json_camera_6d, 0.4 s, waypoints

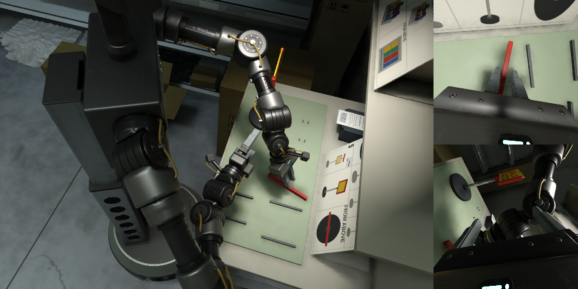R 118 -2 1078, 53 -70 47, 3 -55 -84, 110. L 263 131 1205, 36 72 59, -59 67 -45, 23. Base. Camera 1996, 3 -55 -84
{"right": {"position": [0.118, -0.002, 1.078], "rotation": [-0.844, -0.461, 0.272, 0.029, -0.547, -0.837], "gripper": 0.110}, "left": {"position": [0.263, 0.131, 1.205], "rotation": [0.724, 0.190, -0.664, -0.591, 0.666, -0.454], "gripper": 0.023}, "base": [0.000, 0.000, 0.000]}

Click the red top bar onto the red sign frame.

{"right": {"position": [0.118, -0.002, 1.078], "rotation": [-0.844, -0.461, 0.272, 0.029, -0.547, -0.837], "gripper": 0.110}, "left": {"position": [0.262, 0.151, 1.235], "rotation": [0.719, 0.197, -0.667, -0.599, 0.661, -0.451], "gripper": 0.022}, "base": [0.000, 0.000, 0.000]}
